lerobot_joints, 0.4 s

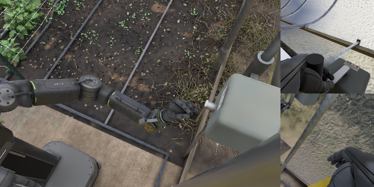R joints 166 12 -107 102 -54 77 -100, 347 47 1374, 0 0 -100, 100 0 0, 81, tips 13 -10 103, 18 89 104, 3 90 105, -11 90 102, -24 88 86. L joints 40 42 -36 66 73 61 53, 650 407 1224, 69 -36 63, 0 -87 -50, 0, tips 13 -38 103, 19 -51 107, 4 -46 103, -12 -59 106, -25 -67 93. Torso joints 793. Camera 632 132 1909, -20 37 -91, 91 41 -3
{"right_j1.pos": 165.7, "right_j2.pos": 11.6, "right_j3.pos": -107.0, "right_j4.pos": 101.5, "right_j5.pos": -53.6, "right_j6.pos": 76.9, "right_j7.pos": -100.2, "right_grip.pos": 100, "right_thumb_x.pos": 12.5, "right_thumb_y.pos": -10.3, "right_thumb_z.pos": 103.3, "right_index_x.pos": 17.8, "right_index_y.pos": 89.0, "right_index_z.pos": 104.3, "right_middle_x.pos": 3.3, "right_middle_y.pos": 89.6, "right_middle_z.pos": 105.3, "right_ring_x.pos": -10.6, "right_ring_y.pos": 89.9, "right_ring_z.pos": 102.2, "right_little_x.pos": -23.7, "right_little_y.pos": 87.8, "right_little_z.pos": 85.8, "left_j1.pos": 40.4, "left_j2.pos": 42.3, "left_j3.pos": -36.1, "left_j4.pos": 66.1, "left_j5.pos": 72.9, "left_j6.pos": 60.8, "left_j7.pos": 52.6, "left_grip.pos": 0, "left_thumb_x.pos": 13.2, "left_thumb_y.pos": -38.0, "left_thumb_z.pos": 103.4, "left_index_x.pos": 19.4, "left_index_y.pos": -51.5, "left_index_z.pos": 107.4, "left_middle_x.pos": 3.7, "left_middle_y.pos": -46.1, "left_middle_z.pos": 103.1, "left_ring_x.pos": -11.9, "left_ring_y.pos": -59.4, "left_ring_z.pos": 105.7, "left_little_x.pos": -24.6, "left_little_y.pos": -67.5, "left_little_z.pos": 93.0, "t1.pos": 792.8}

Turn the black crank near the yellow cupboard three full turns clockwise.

{"right_j1.pos": 165.5, "right_j2.pos": 11.6, "right_j3.pos": -107.1, "right_j4.pos": 101.6, "right_j5.pos": -53.8, "right_j6.pos": 76.7, "right_j7.pos": -100.2, "right_grip.pos": 100, "right_thumb_x.pos": 12.5, "right_thumb_y.pos": -10.3, "right_thumb_z.pos": 103.3, "right_index_x.pos": 17.8, "right_index_y.pos": 89.0, "right_index_z.pos": 104.3, "right_middle_x.pos": 3.3, "right_middle_y.pos": 89.6, "right_middle_z.pos": 105.3, "right_ring_x.pos": -10.6, "right_ring_y.pos": 89.9, "right_ring_z.pos": 102.2, "right_little_x.pos": -23.7, "right_little_y.pos": 87.8, "right_little_z.pos": 85.8, "left_j1.pos": 26.7, "left_j2.pos": 50.6, "left_j3.pos": -30.5, "left_j4.pos": 83.3, "left_j5.pos": 79.6, "left_j6.pos": 62.2, "left_j7.pos": 44.8, "left_grip.pos": 100, "left_thumb_x.pos": 14.2, "left_thumb_y.pos": 28.0, "left_thumb_z.pos": 95.1, "left_index_x.pos": 17.6, "left_index_y.pos": -89.0, "left_index_z.pos": 104.3, "left_middle_x.pos": 3.2, "left_middle_y.pos": -89.7, "left_middle_z.pos": 105.7, "left_ring_x.pos": -10.5, "left_ring_y.pos": -89.7, "left_ring_z.pos": 101.8, "left_little_x.pos": -24.0, "left_little_y.pos": -88.0, "left_little_z.pos": 85.3, "t1.pos": 793.7}
